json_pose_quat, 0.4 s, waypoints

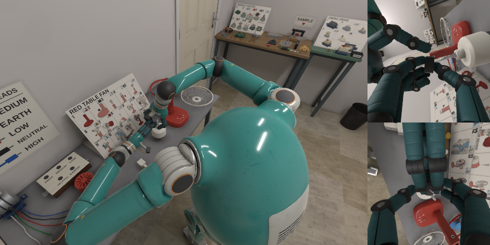R 402 160 189, 29 18 -94, 85 40 34, 46, tips 0 -32 146, 12 31 147, -12 31 147. L 404 171 177, 46 -89 0, 31 16 -94, 10, tips 0 15 145, 12 -13 146, -12 -13 146. Base. Camera -169 351 796, 59 -38 -71, -52 -86 2
{"right": {"position": [0.402, 0.160, 0.189], "rotation": [0.076, 0.523, 0.834, 0.157], "gripper": 0.046, "thumb": [0.000, -0.032, 0.146], "index": [0.012, 0.031, 0.147], "middle": [-0.012, 0.031, 0.147]}, "left": {"position": [0.404, 0.171, 0.177], "rotation": [0.286, -0.043, 0.707, -0.645], "gripper": 0.010, "thumb": [0.000, 0.015, 0.145], "index": [0.012, -0.013, 0.146], "middle": [-0.012, -0.013, 0.146]}, "base": [0.000, 0.000, 0.000]}

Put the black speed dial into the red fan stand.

{"right": {"position": [0.403, 0.160, 0.186], "gripper": 0.044, "thumb": [0.000, -0.030, 0.146], "index": [0.012, 0.028, 0.147], "middle": [-0.012, 0.028, 0.147]}, "left": {"position": [0.404, 0.171, 0.178], "gripper": 0.000, "thumb": [0.000, -0.004, 0.137], "index": [0.012, 0.002, 0.140], "middle": [-0.012, 0.000, 0.141]}}
